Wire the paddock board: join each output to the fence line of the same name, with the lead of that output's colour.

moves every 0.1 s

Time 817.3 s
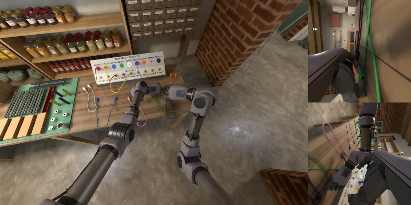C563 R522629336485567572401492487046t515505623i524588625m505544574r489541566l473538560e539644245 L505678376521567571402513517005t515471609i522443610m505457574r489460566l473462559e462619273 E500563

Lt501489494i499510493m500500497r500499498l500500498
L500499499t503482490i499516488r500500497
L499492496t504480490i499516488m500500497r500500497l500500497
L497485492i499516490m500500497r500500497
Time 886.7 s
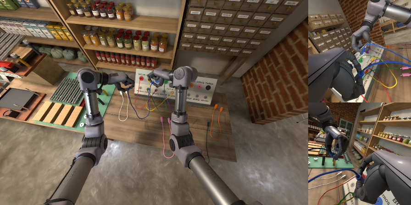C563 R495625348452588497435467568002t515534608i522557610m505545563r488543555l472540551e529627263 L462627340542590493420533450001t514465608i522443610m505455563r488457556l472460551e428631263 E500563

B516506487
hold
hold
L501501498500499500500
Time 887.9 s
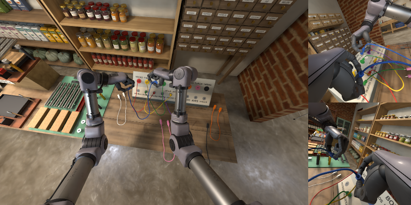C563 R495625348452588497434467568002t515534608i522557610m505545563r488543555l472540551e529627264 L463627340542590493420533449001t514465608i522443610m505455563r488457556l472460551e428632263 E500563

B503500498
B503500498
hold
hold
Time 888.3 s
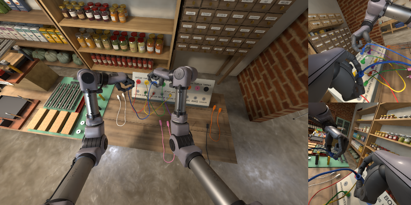C563 R495625348452588497434467568002t515534608i522557610m505545563r488543555l472540551e529627263 L463627340542590493420533449001t514465608i522443610m505455563r488457556l472460551e428632263 E500563

hold
hold
hold
R501509505499501499500 L496512503497500500500
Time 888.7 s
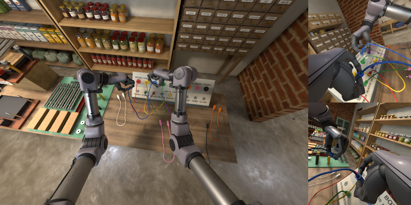C563 R495625348452588497434467568002t515534608i522557610m505545563r488543555l472540551e529627264 L463627340542590493420533449001t514465608i522443610m505455563r488457556l472460551e428632263 E500563

R502518510498503499500 L492525506494500500500
R503526515497504498500 L491535510493500499500
R504530518497505498500 L492538512494500499500
R504528518498504498500t502511495i499490494 L496535514496500500500
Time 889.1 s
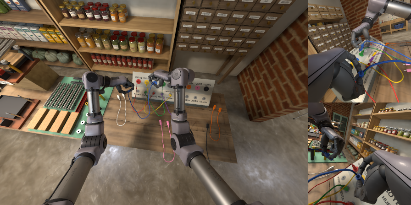C563 R496635354454589495437472573002t515534608i522557610m505545563r488543555l472540551e531627265 L459641343543589485421529447001t515465609i522443610m505455563r488457556l472460551e427631264 E500563

R503522515499502499500t503513494i499488493 L501528515
R502516514t503515492i499486491 L505524514
R502512511t504517491i499485490 L505522514
R501507506t505519490i499483489 L504521513
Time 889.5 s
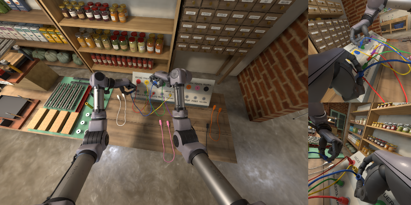C563 R497643360455589495438473574002t514534608i522556610m505545563r488543555l472540551e533625268 L461652349543589483421528446001t515465609i522443610m505455563r488457556l472460551e430628268 E500563

Rt504515493i499487492 L504519512
R500500500t503510496i499491495m500500499r500501500l500501499 L503511507
Lt504479488i498520486
R500500500
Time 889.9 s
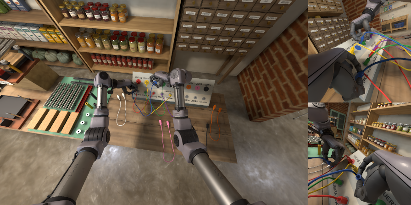C563 R497643360455589495438473574002t514534608i522557610m505545562r488544555l472541550e533625268 L462657353543589483421528446001t514465608i522443610m505455563r488457556l472460551e432625270 E500563

Rm500500501
hold
hold
hold
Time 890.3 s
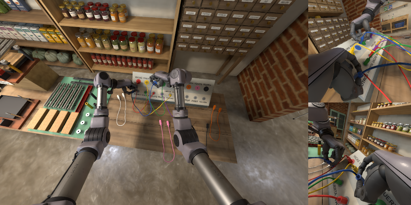C563 R497644360455589495438473574002t514534608i522557610m505545563r488544555l472541550e533625268 L462657353543589484421528446000t512464608i522443610m505455563r488457556l472460551e432625270 E500563

L500500500499500500500
hold
hold
R500502502 L501502502498498503500
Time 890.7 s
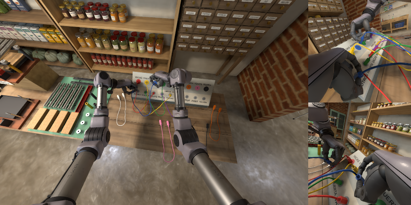C563 R497643360455589495438473574002t514534608i522557610m505545563r488544555l472541550e533625268 L462657353543589483421528446000t512464608i522443610m505455563r488457556l472460551e432625271 E500563

R501505504501500501500 L503504504496495506500
R501505505 L507503503
R501505504 L510502500
R500504504 L511501498
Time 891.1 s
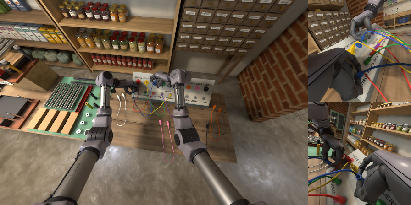C563 R497646362454589496439472574002t514534608i522557610m505545563r488544555l472541550e534624269 L464658354539590482422522442000t512464607i522443610m505455563r488457556l472460551e435625271 E500563

R500504503 L511500498
R501503503503501498500 L508500499
R501503502507503495500
R500503502507504495500t502511495i499489494r500499500l500499501
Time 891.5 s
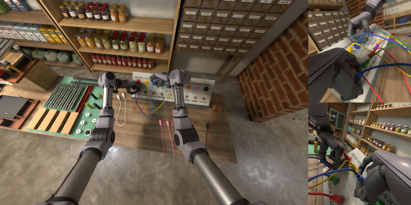C563 R498647364457590501439470573002t515534608i522557610m505545563r488544555l472541550e533625268 L467659353539590482422522442000t512464607i522443610m505455563r488457556l472460551e437626270 E500563

R500503502506503496500t502513494i499487493
R502503503504502497500t503515492i499485491
R502504503t503517491i499484489
R501502503t504519490i499482488
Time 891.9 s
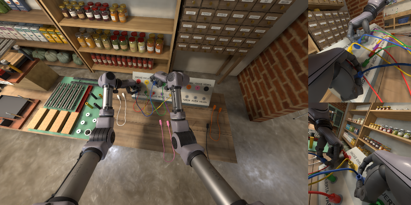C563 R498648364461592508440468573002t515534608i522557610m505545563r488543555l472540551e531626266 L467659353539590482422522442000t512464607i522443610m505455563r488457556l472460551e437626270 E500563

Rt504521488i498480486
hold
hold
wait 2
L501499502
